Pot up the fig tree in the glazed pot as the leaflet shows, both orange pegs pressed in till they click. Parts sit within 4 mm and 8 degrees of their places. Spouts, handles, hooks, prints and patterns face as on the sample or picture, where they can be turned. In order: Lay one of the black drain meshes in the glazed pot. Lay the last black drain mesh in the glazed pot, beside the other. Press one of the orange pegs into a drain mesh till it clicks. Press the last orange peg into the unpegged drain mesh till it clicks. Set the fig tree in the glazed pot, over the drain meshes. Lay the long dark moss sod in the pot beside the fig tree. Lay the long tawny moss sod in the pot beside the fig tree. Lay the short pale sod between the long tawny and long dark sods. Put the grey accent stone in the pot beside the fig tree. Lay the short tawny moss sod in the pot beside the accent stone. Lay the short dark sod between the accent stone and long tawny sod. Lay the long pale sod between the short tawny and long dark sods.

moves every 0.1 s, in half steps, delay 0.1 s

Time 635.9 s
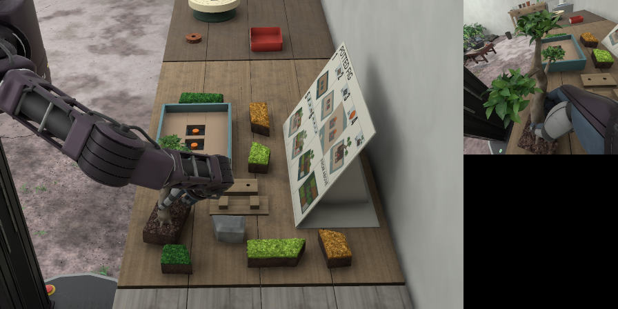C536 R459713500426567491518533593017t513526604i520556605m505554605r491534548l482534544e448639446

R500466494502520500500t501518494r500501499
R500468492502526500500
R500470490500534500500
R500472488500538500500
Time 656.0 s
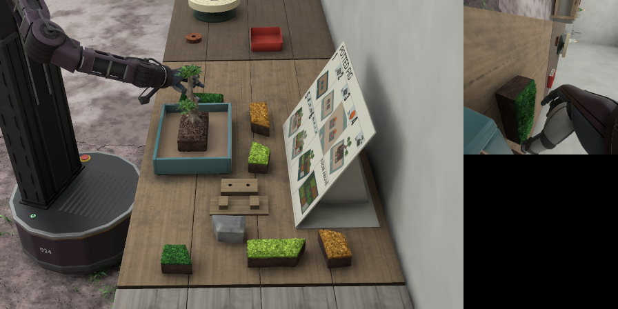C536 R472721633582556492510500600045t513499604i513579605m505536563r492534556l482533550e378663601

R496520504
R498520502
R498516502
R500510502
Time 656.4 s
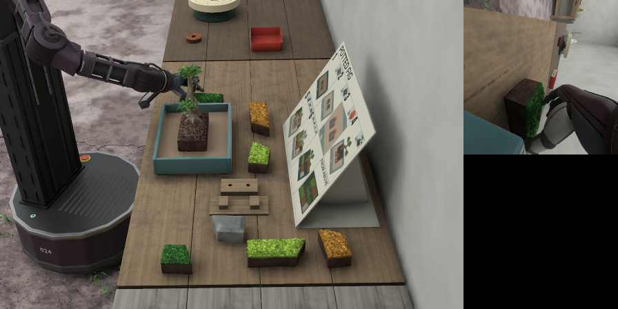C536 R471725633582556492510500600045t513499604i513579605m505536563r492534556l482533550e378666603

hold
hold
hold
Rt500505500i500494500
hold
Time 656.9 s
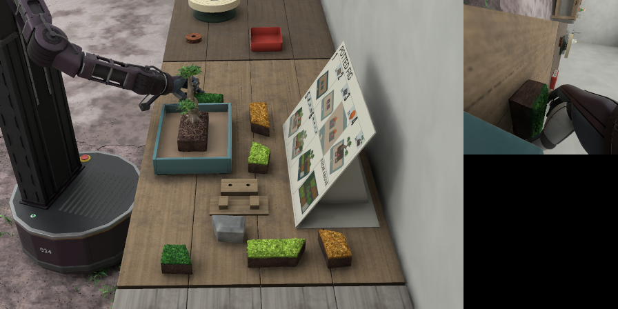C536 R472727633582556492510500600045t513499604i513579605m505536563r492534556l482533550e378667604

Rt500505500i500495500
Rt500504500i500494500
Rt500504500
Rt500504500i500495500
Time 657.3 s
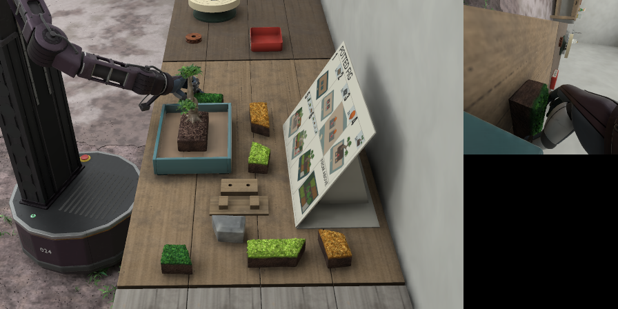C536 R471727633582556492510500600037t513505604i513572605m505536563r492534556l482533550e378667604

Rt500504500i499500500
Ri500495500m500500499r500500499
Rt501509500i501489499m500500498r500500497l500500498
Rt501514499i502483498m500500497
Rl501500498
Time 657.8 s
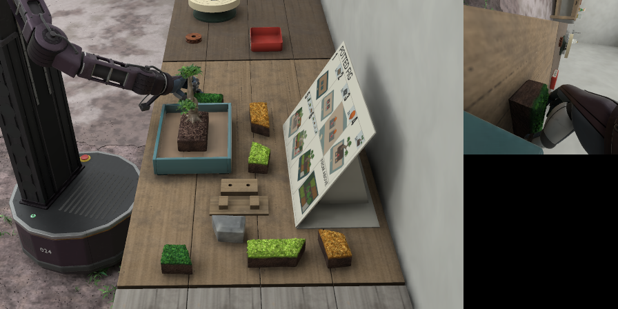C536 R471727633582556492510500600032t513508605i513569605m505536561r492534554l482533549e378667604

Rt500516498i501484498m500500497r500500498l501501498
Rt501516498r500500498
Rm500500497r500500498l500500498
Rr500500498l500500498
Ri502484498m501500497r500500498
R498496502
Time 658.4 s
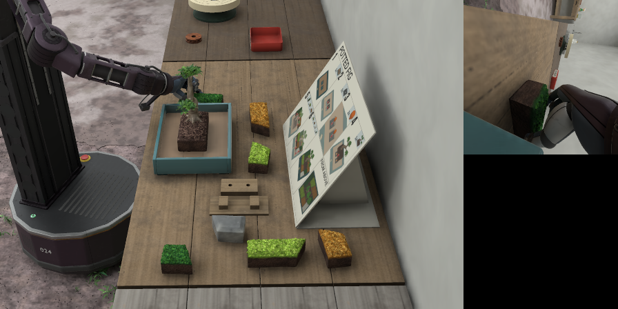C536 R471727633582556492510500600030t513509604i512568605m505536557r492534550l482534545e378667604

R498492502m500500498r500500498l500500498
R496484502
R490474502500502500500m500501498r500501498l500501499
R476464505498508500500
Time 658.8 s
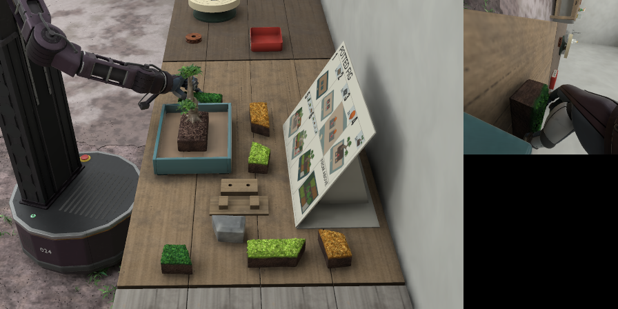C536 R471726633582556492510500600030t514509604i514567605m505536554r492534549l482534544e378666603

R462456505498512500500
R452452508500514498500
R450456506500514500500t499515498r499501499l500500499
R458468508500510500500
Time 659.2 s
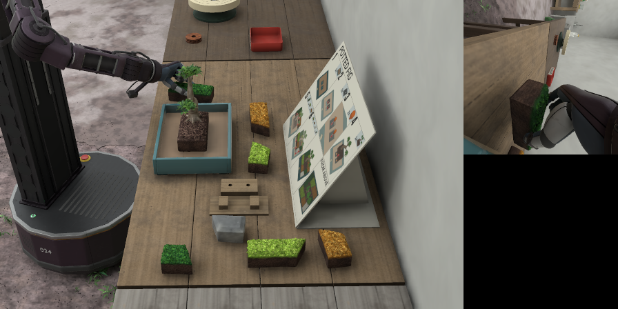C536 R463717634581556485518500598031t514509604i514567605m506537553r492535548l482535543e373659596

R472478505500508500500
R486490505
hold
hold
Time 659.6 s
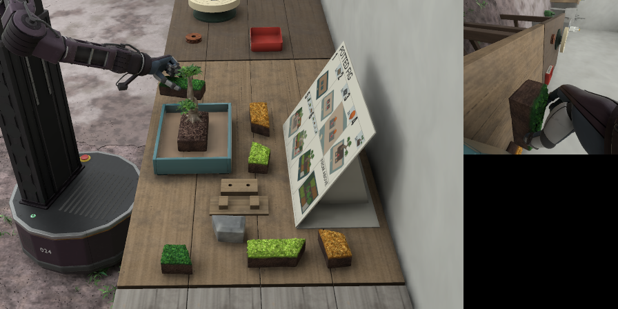C536 R458713634580556481523500597031t514509604i514567605m506537553r491536547l482535542e370653591

hold
B500499502
B500494510
B500488521
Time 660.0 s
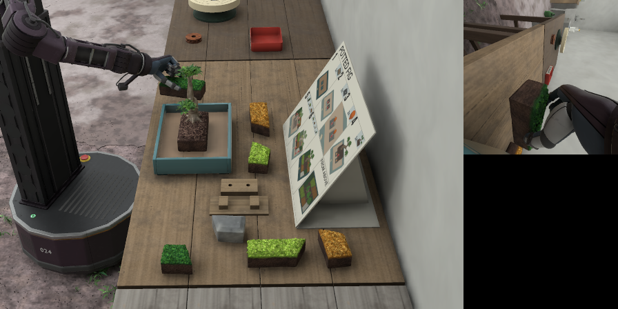C536 R459713635581556481522500597031t514509604i514567605m506537553r491536547l482535542e370653591

B500481532
B499475541
B499470550
B500466558
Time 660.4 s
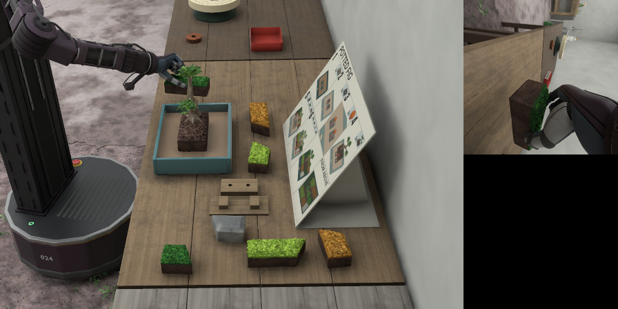C536 R462714639582556490512500599031t514509604i514567605m506537553r491536547l482535542e377653587

B501462565
B501459570
B501457574
B501455577
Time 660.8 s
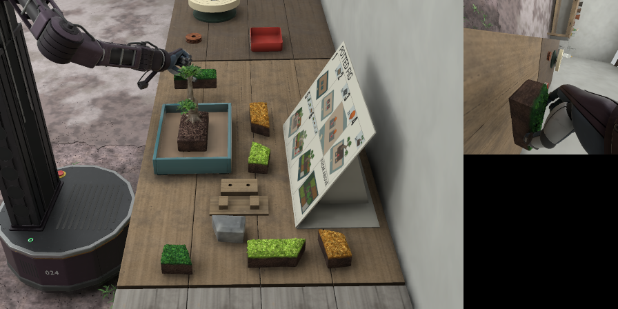C536 R467713647583556505494500600031t514509604i514567605m506537553r491536547l482535542e394653580

B501454578
B501455577
B501456575
B501458572
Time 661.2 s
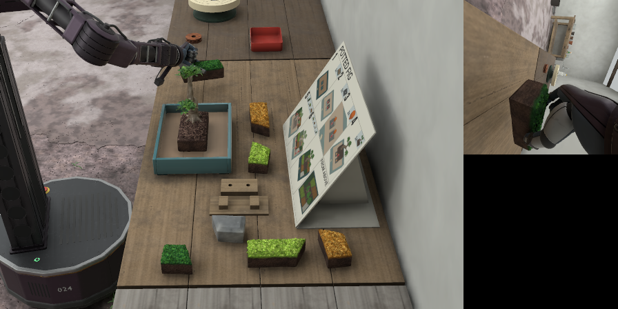C536 R472713660578556526468500595031t514509604i514567605m506537553r491536547l482535542e417653577

B501461567
B501465559
B500469552
B500474545
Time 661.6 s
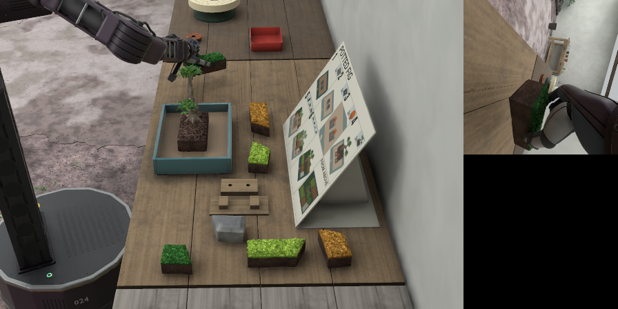C536 R473714671572556541450500587031t514509604i514567605m506537553r491536547l482535542e436653579

B500480535
B500487523
B500493512
R496496502
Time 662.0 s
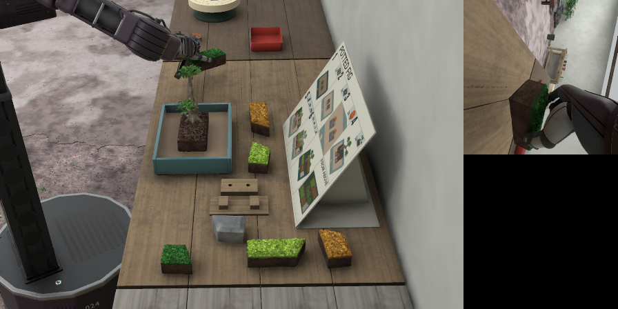C536 R473714676567556548442500581031t514509604i514567605m506537553r491536547l482535542e446653581

hold
hold
hold
hold
